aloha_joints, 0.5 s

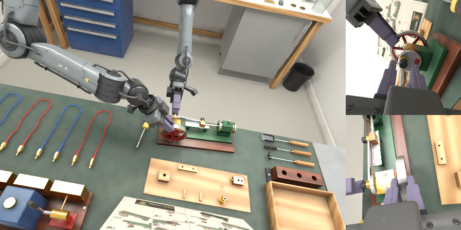R joints 28 17 -72 90 -37 -32 36, 343 131 119, 10 61 -78, 99 -16 0, 16. L joints -43 -4 2 81 -21 49 -108, 237 170 86, 99 -15 0, 0 -1 -100, 26. Torso joints 752. Base. Camera 777 13 768, -59 16 -79, 10 99 13
[-0.747, -0.076, 0.043, 1.415, -0.369, 0.862, -1.878, 0.28, 0.491, 0.293, -1.255, 1.572, -0.653, -0.559, 0.622, 0.17, 0.752, 0.000, 0.000, 0.000]

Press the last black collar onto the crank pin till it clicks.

[-0.753, -0.072, 0.041, 1.410, -0.371, 0.880, -1.878, 0.28, 0.504, 0.268, -1.255, 1.559, -0.698, -0.607, 0.654, 0.06, 0.752, 0.000, 0.000, 0.000]
